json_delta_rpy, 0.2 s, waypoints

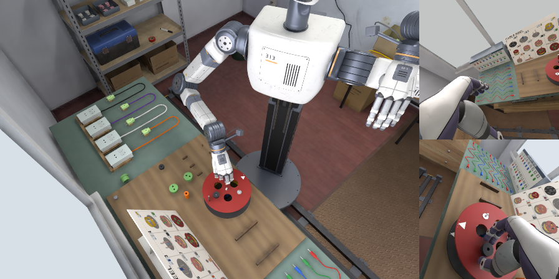R 394 -101 102, 0 -1 -100, 74 68 -1, 31, tips 15 24 124, 24 70 125, 7 70 125, -10 40 64, -21 39 58. L 250 300 568, 0 0 -100, -100 0 0, 96, tips 15 12 123, 21 -106 124, 4 -106 125, -13 -107 122, -28 -104 102. Base. Camera 908 164 1177, -49 -32 -81, -46 89 -7

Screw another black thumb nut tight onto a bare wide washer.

{"right": {"position": {"x": 0.1, "y": -1.1, "z": 0.9}, "rotation": {"roll": 0.7, "pitch": 0.0, "yaw": 27.5}, "thumb": {"thumb_x": -0.1, "thumb_y": 0.2, "thumb_z": 0.0}, "index": {"index_x": 0.0, "index_y": -0.1, "index_z": 0.0}, "middle": {"middle_x": 0.0, "middle_y": 0.1, "middle_z": 0.0}, "ring": {"ring_x": 0.0, "ring_y": 0.0, "ring_z": 1.3}, "little": {"little_x": 0.5, "little_y": 0.1, "little_z": 0.9}}, "left": {"position": {"x": -0.2, "y": 0.4, "z": -0.1}}, "base": {"forward": 0.0, "left": -0.1, "turn_left": 0.0}}
